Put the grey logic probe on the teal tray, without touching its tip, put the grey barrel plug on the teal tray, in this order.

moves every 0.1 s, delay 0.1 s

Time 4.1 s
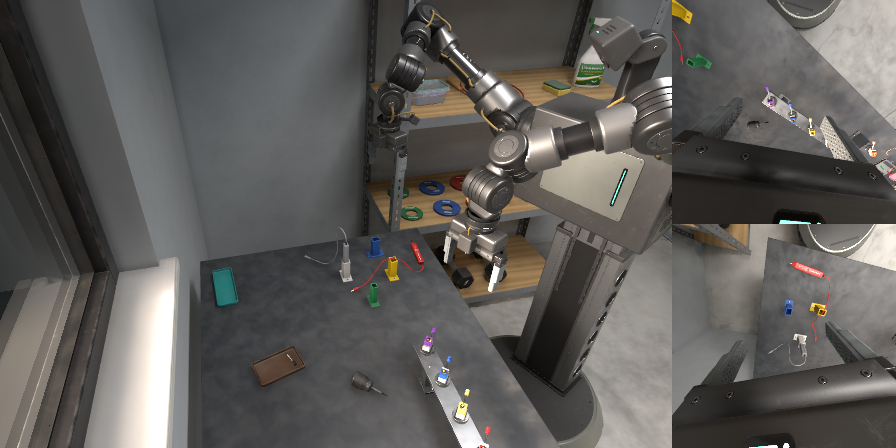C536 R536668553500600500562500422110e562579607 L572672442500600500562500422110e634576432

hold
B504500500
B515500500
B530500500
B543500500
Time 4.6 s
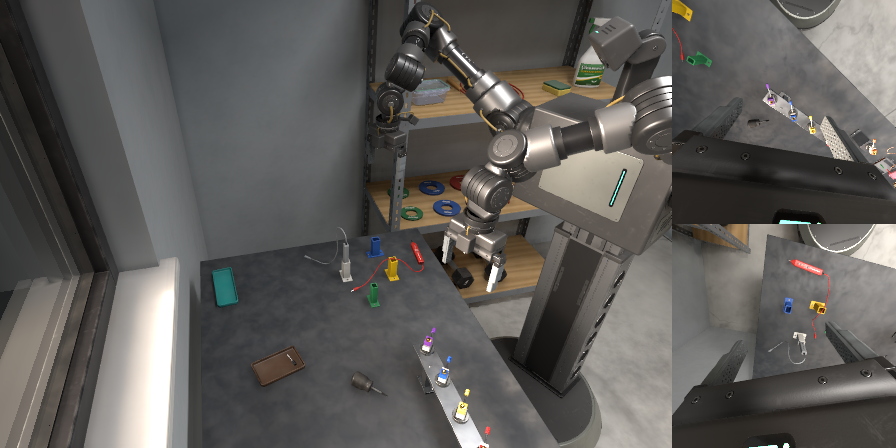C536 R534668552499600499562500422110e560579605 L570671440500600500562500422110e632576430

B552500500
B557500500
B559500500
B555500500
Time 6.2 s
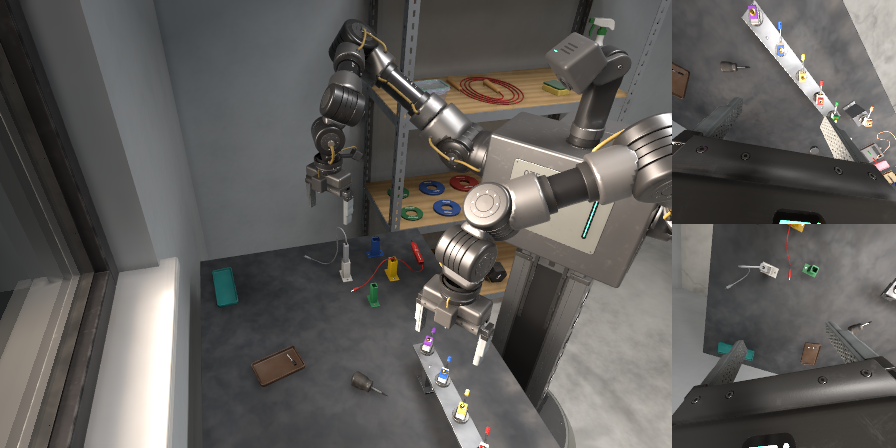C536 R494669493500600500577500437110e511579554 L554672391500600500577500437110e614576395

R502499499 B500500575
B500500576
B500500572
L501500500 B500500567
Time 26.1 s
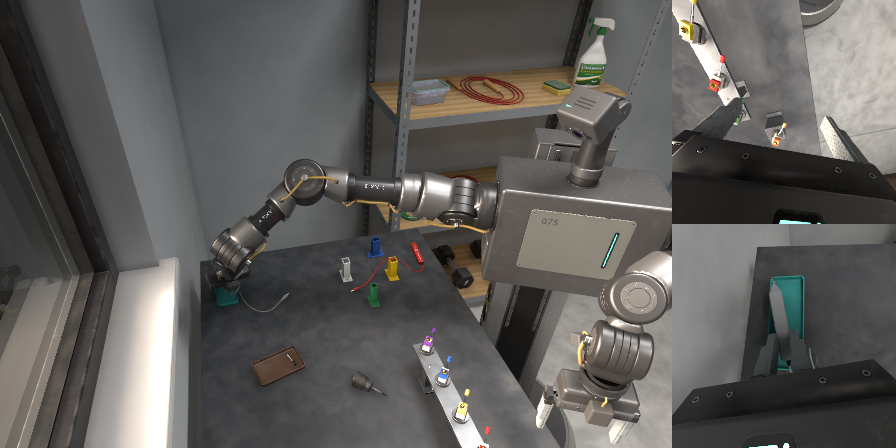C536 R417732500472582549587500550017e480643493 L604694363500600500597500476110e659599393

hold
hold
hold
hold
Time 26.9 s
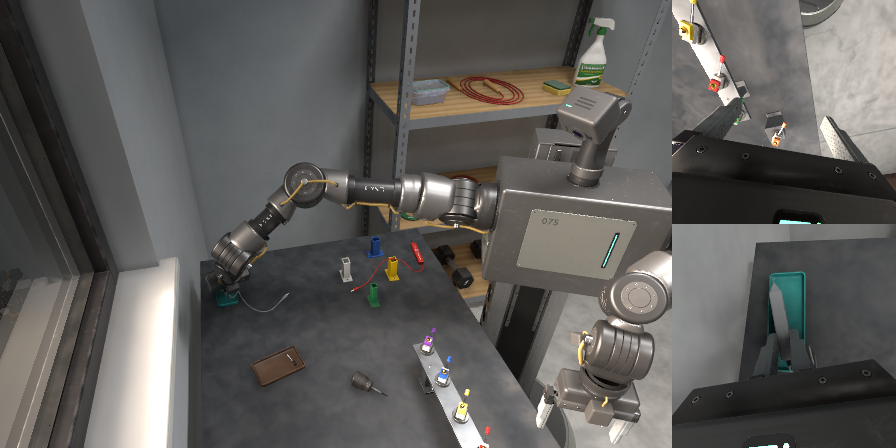C536 R417736500471582550587500550017e480645492 L604694363500600500597500476110e659599393

R500511499500499500500
R501508500500499500510
R500504500500500500506
hold
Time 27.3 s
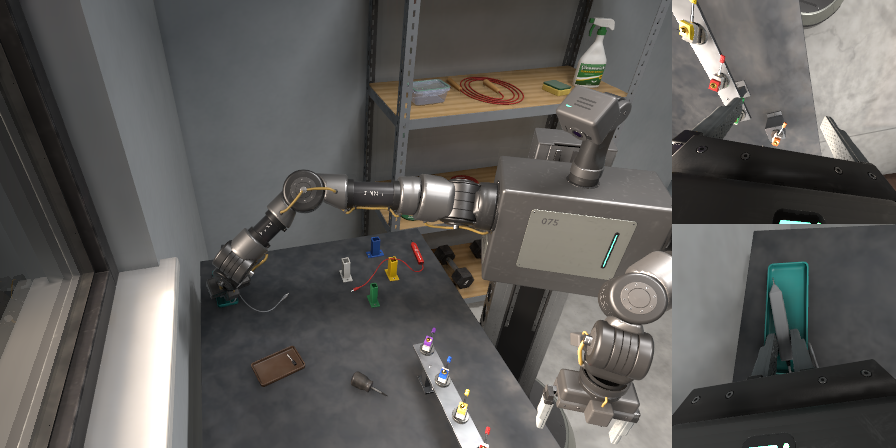C536 R417740500471582549586500551026e480647489 L604694363500600500597500476110e659599393

hold
R501500500
hold
hold
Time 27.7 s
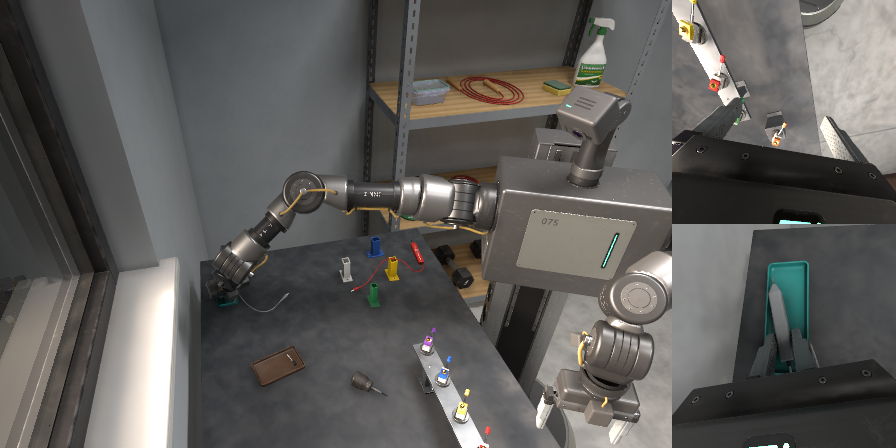C536 R417741500471582550586500550023e480648489 L604694363500600500597500476110e659599393

hold
R500491500
R502481500499501500505
R510475499497506499500
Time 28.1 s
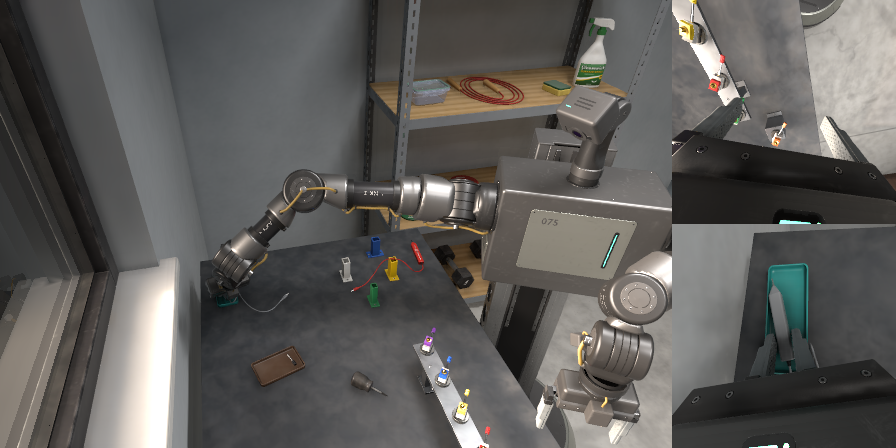C536 R416738500471582550587500550023e480647489 L604694363500600500597500476110e659599393

R520475500494512497500e503481513
R529482500491519496500e505476511
R536490500488524496500e505476513
R539495499486526496500e506476517
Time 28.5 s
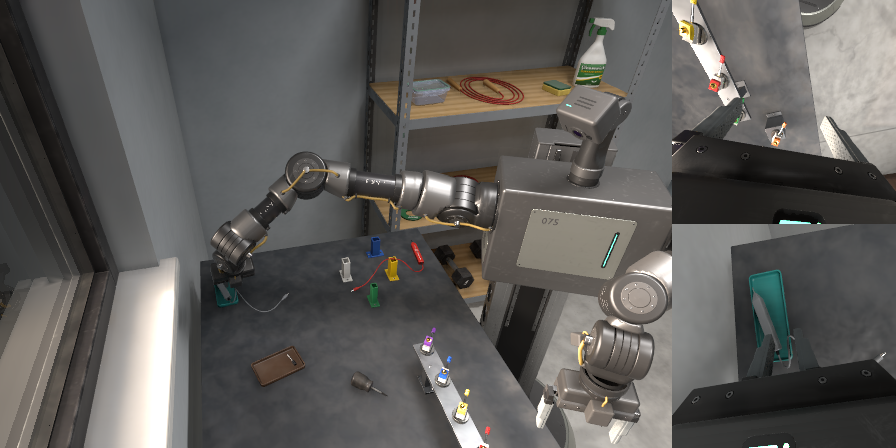C536 R426730499484588545595501532028e481640495 L604694363500600500597500476110e659599393

R539495499486526497500e509471520
R539494500485526498500e511472528
R538495499485526500500
R538499498485527501500
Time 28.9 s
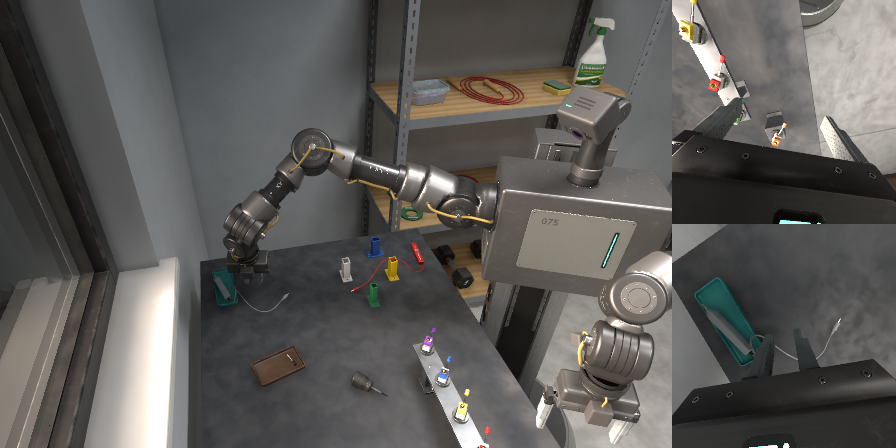C536 R441728498500596528600502495028e485629504 L604694363500600500597500476110e659599393

R537503498486527502500
R534509498486525503500
R531514498488522504500
R524514499491517503500
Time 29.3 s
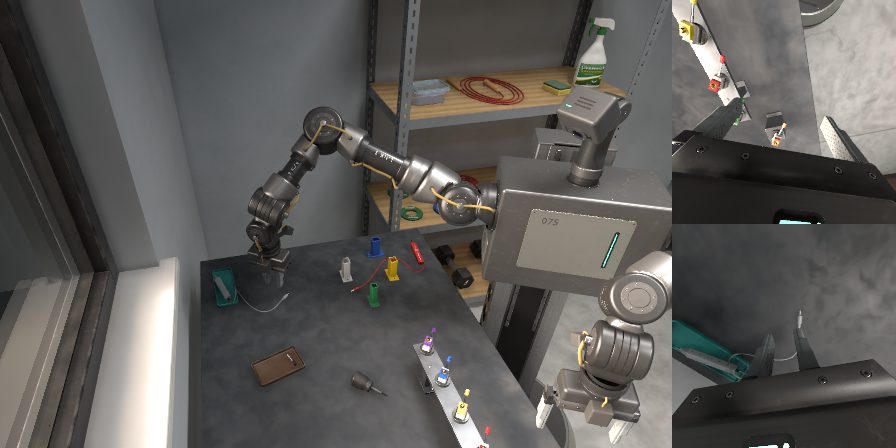C536 R456730497502600508591501460028e491622521 L604694363500600500597500476110e659599393

R515511499494512502500
R507506499497506501500
hold
hold
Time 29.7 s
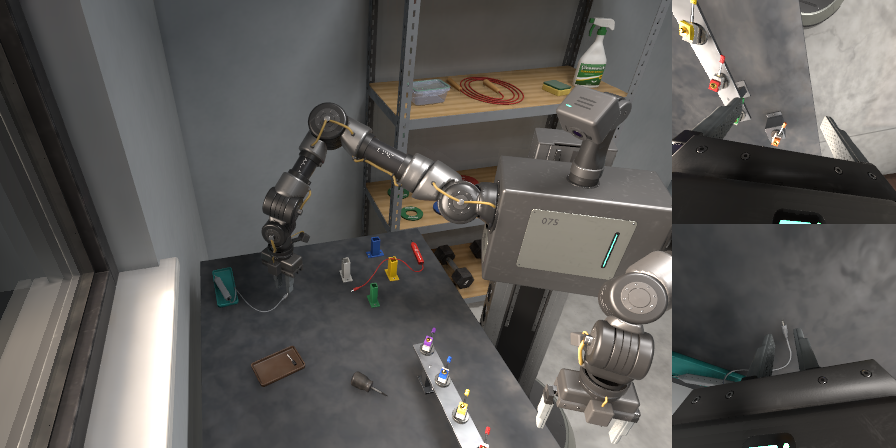C536 R461734497500600501584501446028e495623529 L604694363500600500597500476110e659599393

hold
R500506500499501500500
R499512500
R499516499500502500500
R499516499500502500500
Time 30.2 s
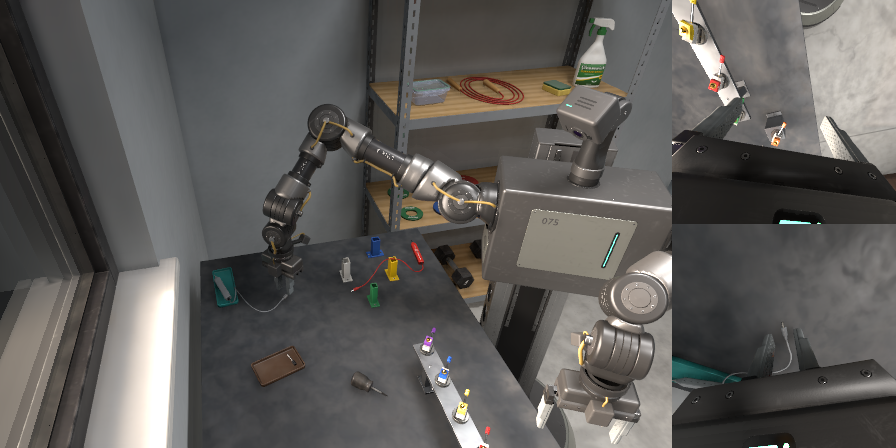C536 R461737497500600500584500446028e494624529 L604694363500600500597500476110e659599393

R500513499
R500509500500500500472
R501505500
hold
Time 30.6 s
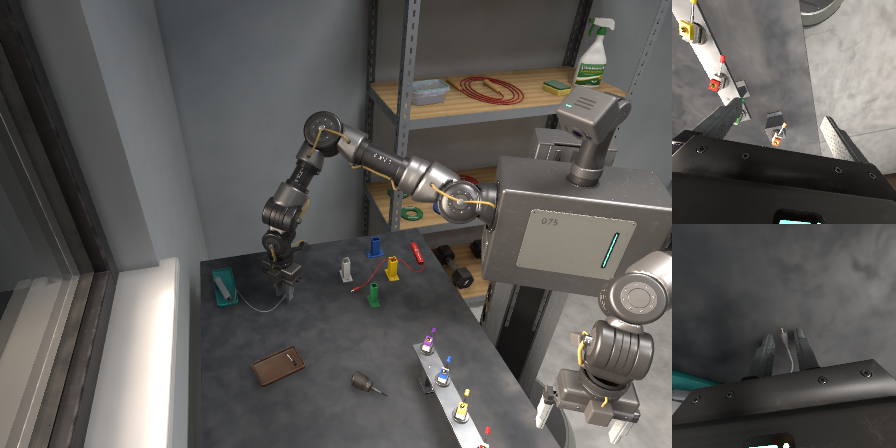C536 R461742497500600500583500444028e492628527 L604694363500600500597500476110e659599393

hold
hold
hold
R500499501
R499493501500499500500
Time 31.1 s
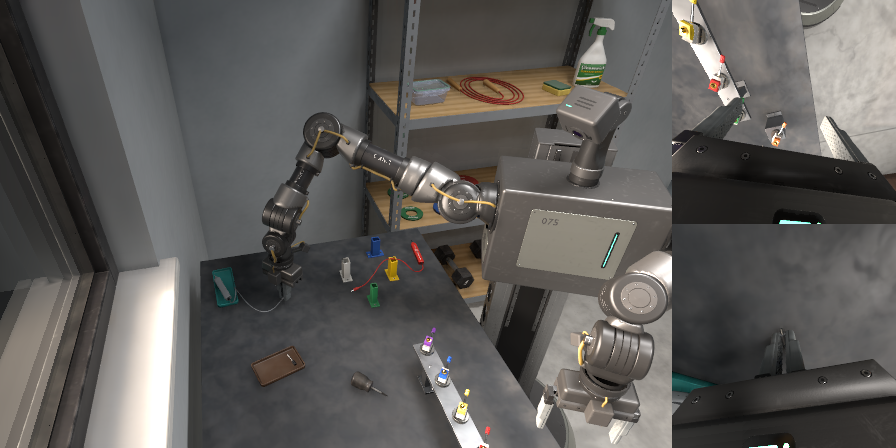C536 R461743497500600500583500444007e492628527 L604694363500600500597500476110e659599393

R498486502500496500500
R492483508500488500500
R485485514500479500500
R479489518499472500500
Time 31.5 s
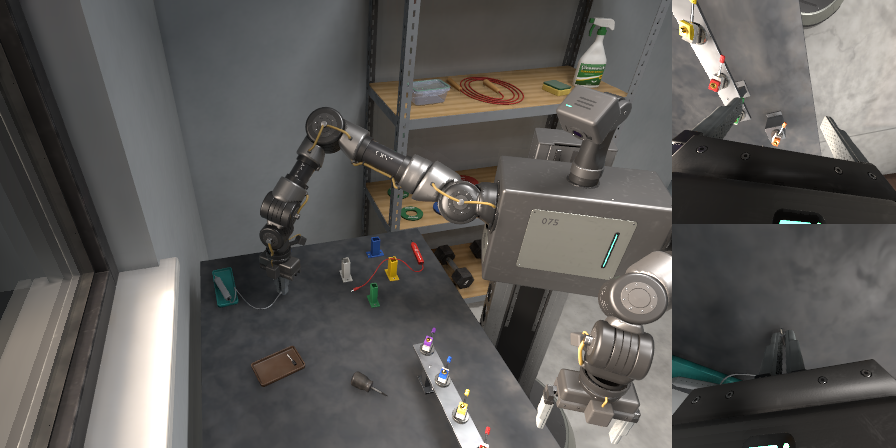C536 R458738499500600500589500455007e493625528 L604694363500600500597500476110e659599393

R476493521500468500500
R473495521500466501500
R472495521500465501500
R472496519500465500500
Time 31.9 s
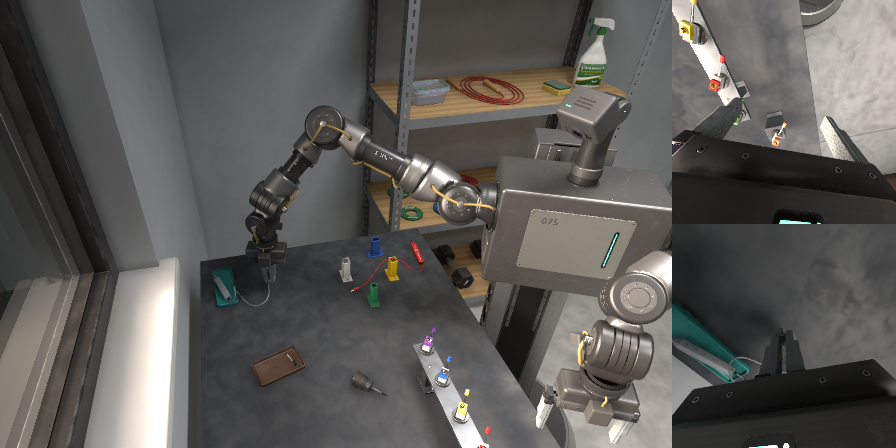C536 R448735507500600499600500500007e493622526 L604694363500600500597500476110e659599393

R471497518500465500500
R469499516500465501500
R468499514500465501500
R469500511501466500500
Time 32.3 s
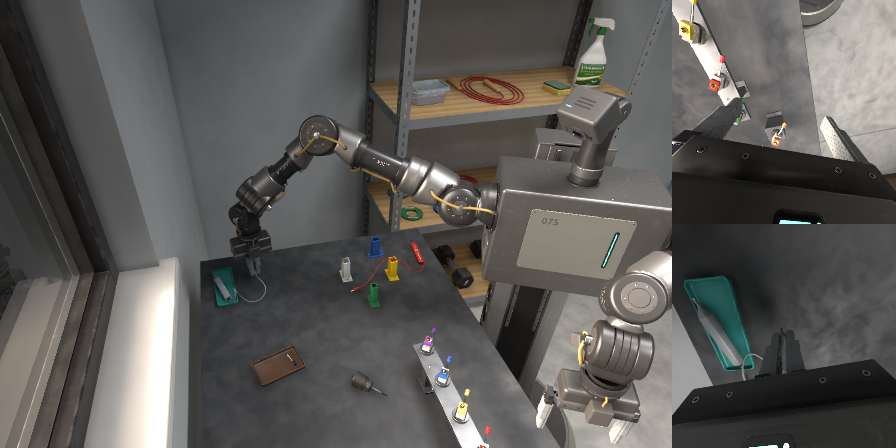C536 R436734515500600499588500548007e490625520 L604694363500600500597500476110e659599393

R469501509501466500500
R469502507500465501500
R469502506499465501500
R472502504500468501500
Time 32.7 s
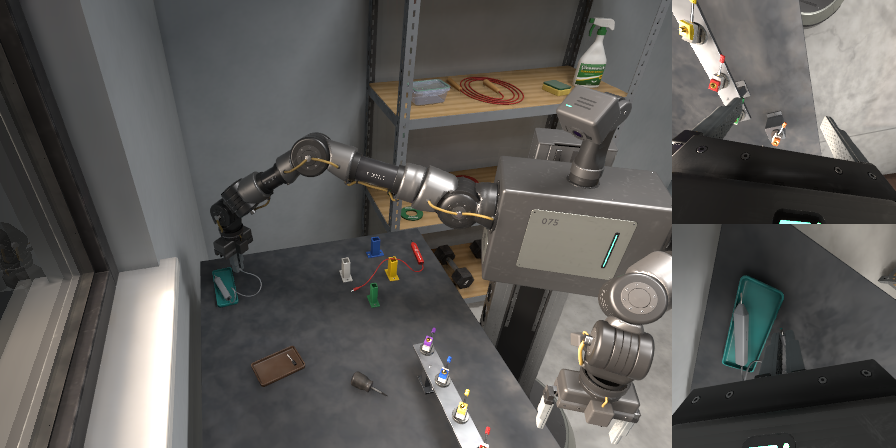C536 R422734518501600500553500585007e485633512 L604694363500600500597500476110e659599393

R476502503500472501500
R482501502500479501500
R488500501500487500500
R494500500500494500500
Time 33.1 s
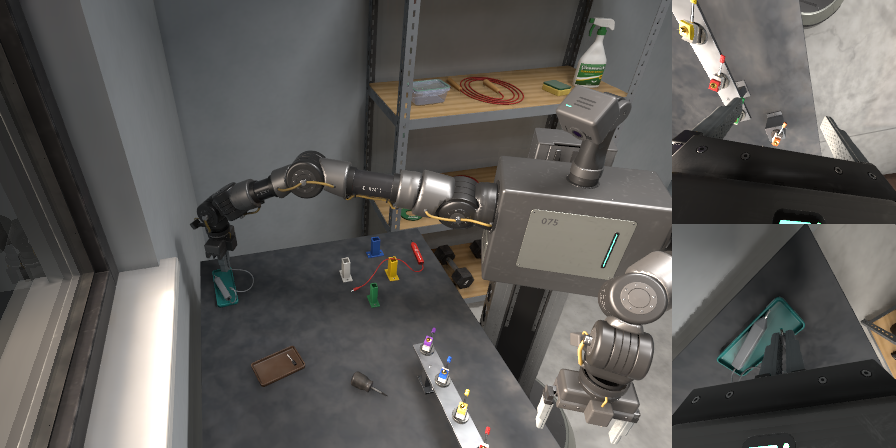C536 R413735520500600500520500598007e482645507 L604694363500600500597500476110e659599393

hold
hold
hold
R501500499500504500500
R502502498500509500500
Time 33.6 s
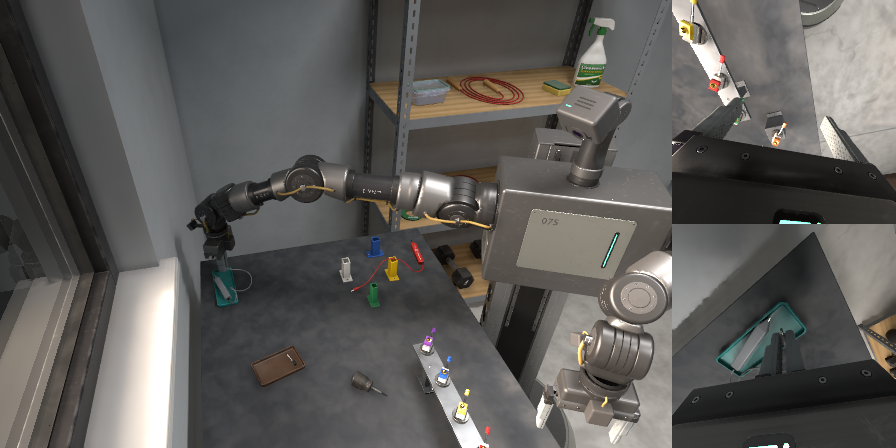C536 R412735520500600500516500599007e481648506 L604694363500600500597500476110e659599393

R502505497500514501500
R502507496500516501500
R502509497500511500500
R501510499500505500500
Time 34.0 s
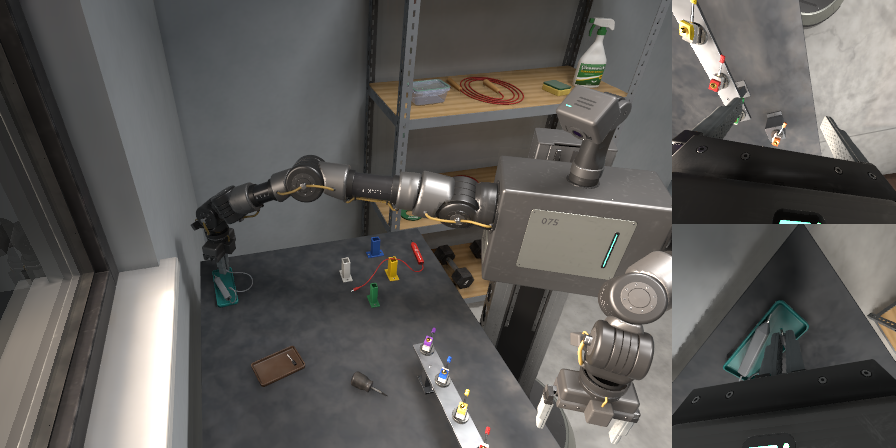C536 R413737518500600500533500594007e481648506 L604694363500600500597500476110e659599393

R500511500
R500510500
hold
hold
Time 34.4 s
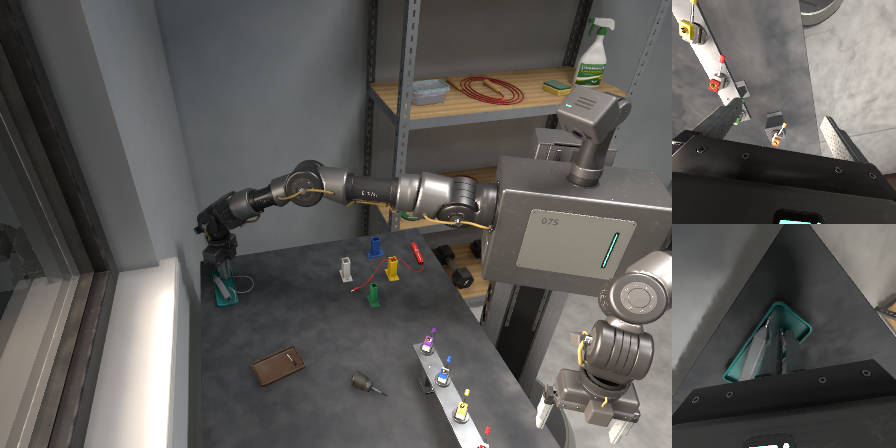C536 R413741518500600500537500593007e481651506 L604694363500600500597500476110e659599393

hold
R501501500500500500510
R501501500500500500506
hold
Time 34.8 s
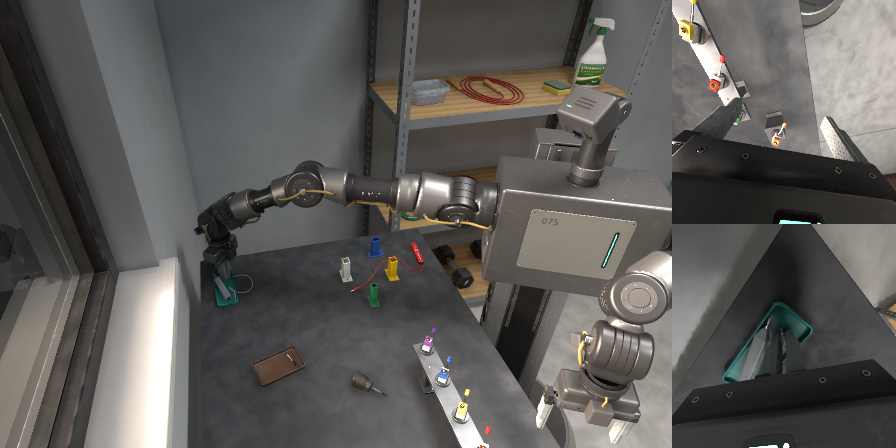C536 R413742518500600500537500593007e481651506 L604694363500600500597500476110e659599393

hold
R500499500
R500493500
R500486500500500500537
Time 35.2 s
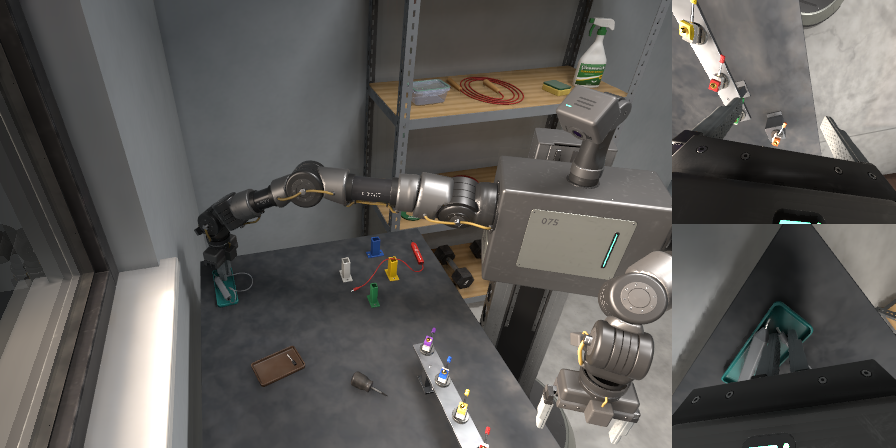C536 R413742518500600500537500593013e481651506 L604694363500600500597500476110e659599393

R500475500
R501466500
R501460500
R501460500
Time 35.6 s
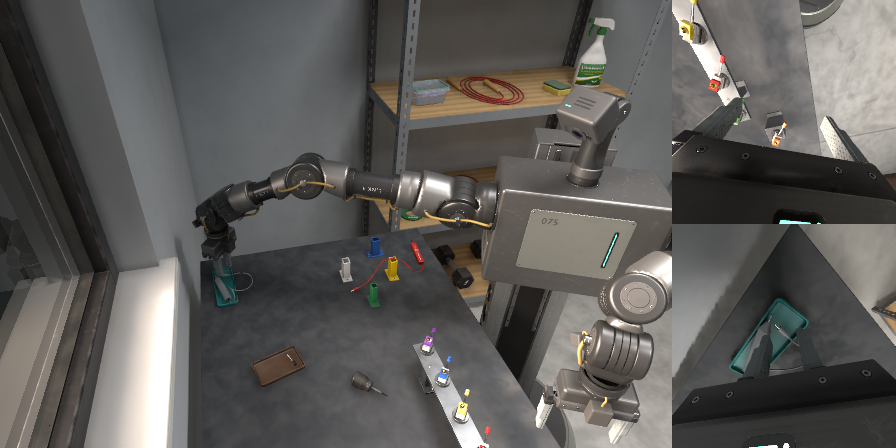C536 R413733518499600500537501593042e482644507 L604694363500600500597500476110e659599393

R501467500
R500477500
R500488500
hold
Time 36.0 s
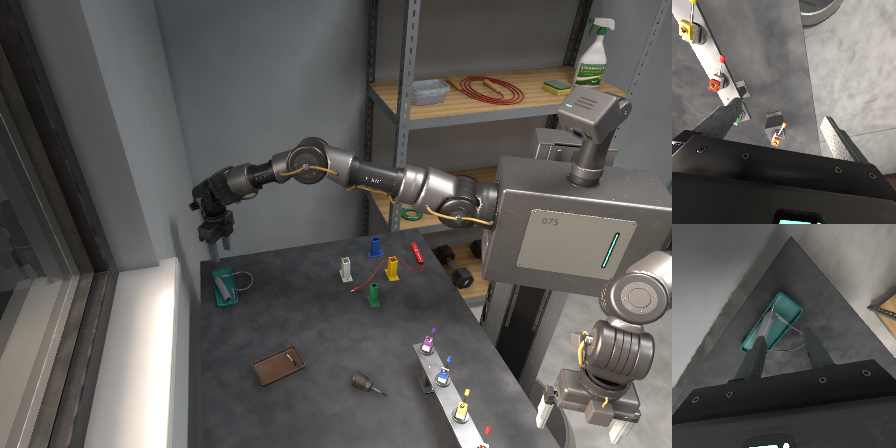C536 R413719518499600500537501593050e483634506 L604694363500600500597500476110e659599393

hold
hold
hold
hold
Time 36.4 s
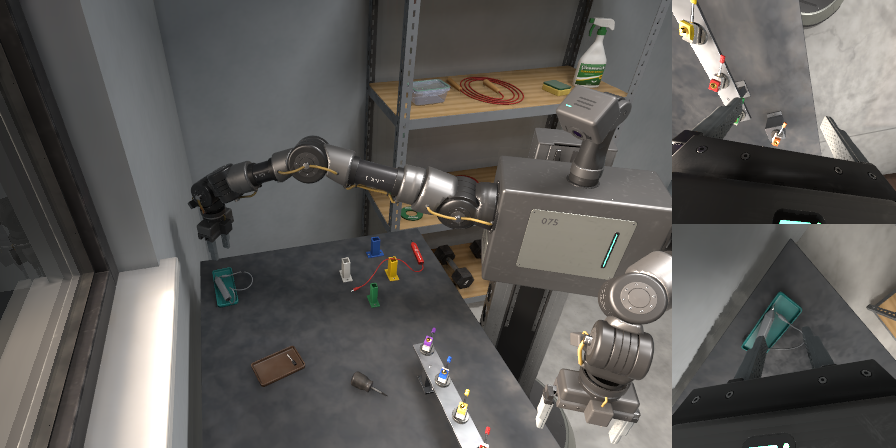C536 R413718518500600500537500593050e483634506 L604694363500600500597500476110e659599393

hold
R501503501502497504466
R502506502504493509500
R504508502505489515500
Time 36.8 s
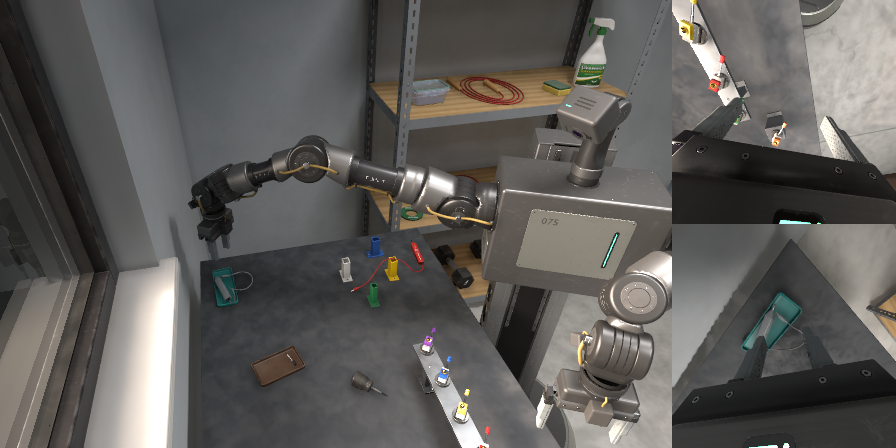C536 R413719518498600501536500593050e484633507 L604694363500600500597500476110e659599393

R505510502505486519500
R506511502504485521500e514473517
R505512502504485522500
R505511500502485522500
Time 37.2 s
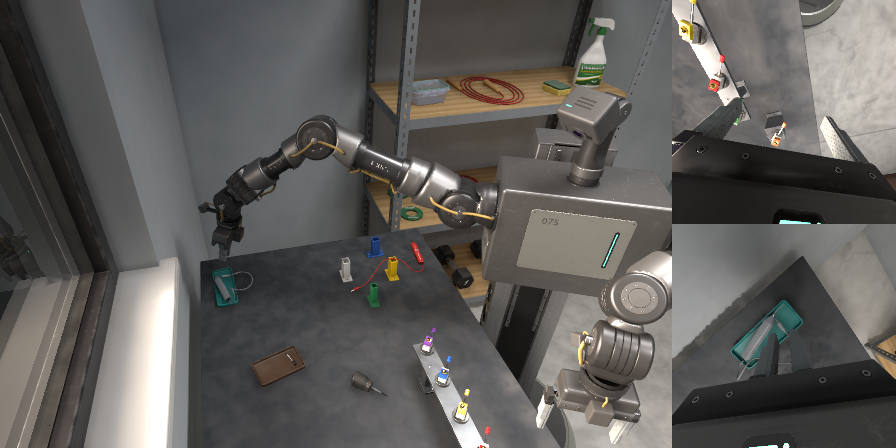C536 R415723519473596505518500598016e489621513 L604694363500600500597500476110e659599393

R505511499501484522500
R505510499500485522500
R505511499499485522500
R505512499497485521500
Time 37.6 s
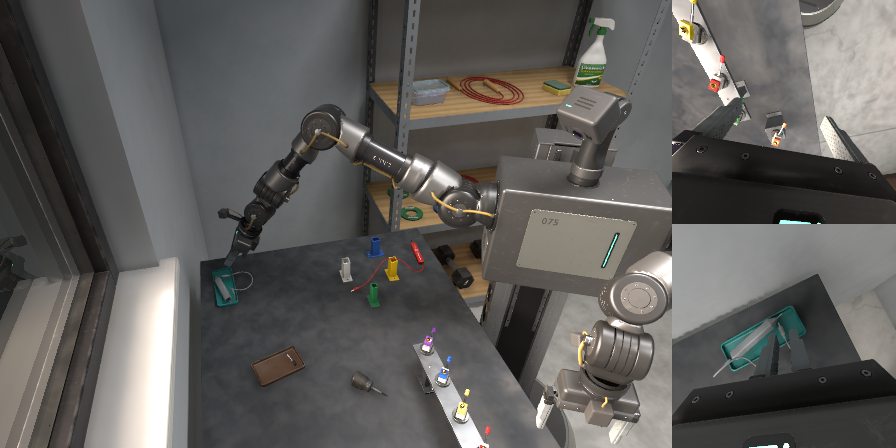C536 R417728519444583498496500600016e492618519 L604694363500600500597500476110e659599393

R503514498497487519500
R500515498498492513500
R497515498499496506500
R496509498
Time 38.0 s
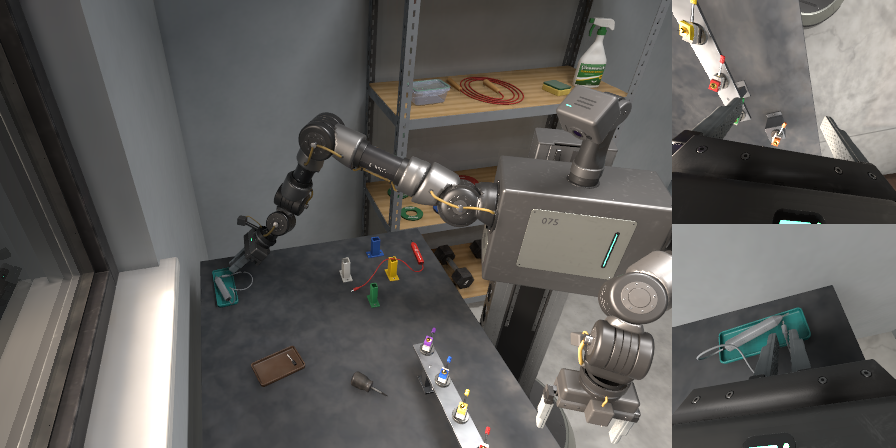C536 R418734518426566484479500598016e490628523 L604694363500600500597500476110e659599393

hold
hold
hold
R498502500
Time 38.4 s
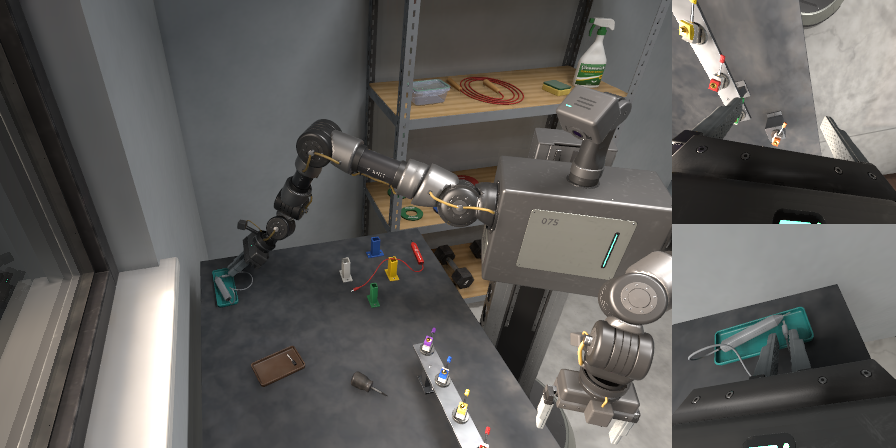C536 R417736518426565483477500597016e489631523 L604694363500600500597500476110e659599393

R494506499499500500500
R492507499
R492507498
R492506499
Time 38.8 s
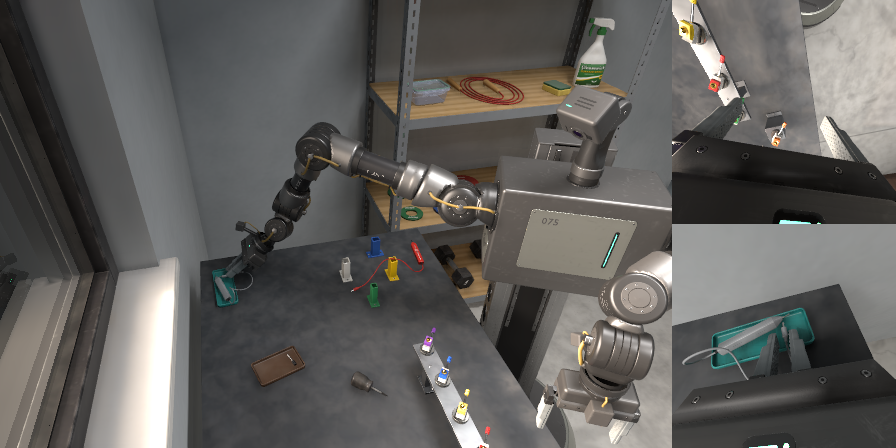C536 R415738517426564482477501597016e488634522 L604694363500600500597500476110e659599393

R494505499500500500484
R497503499
hold
hold
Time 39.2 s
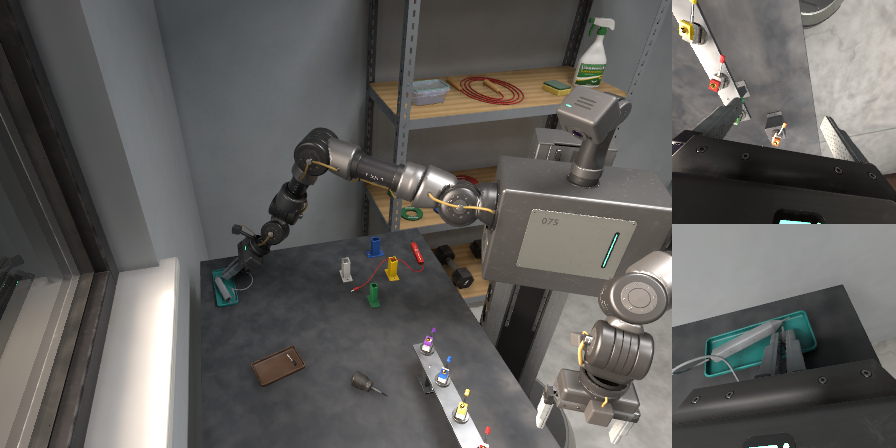C536 R413740517426565482477501597007e487637522 L604694363500600500597500476110e659599393

R500499500500499500500
R500499501501496495500
R500499502503493490500
R500498502505490485500
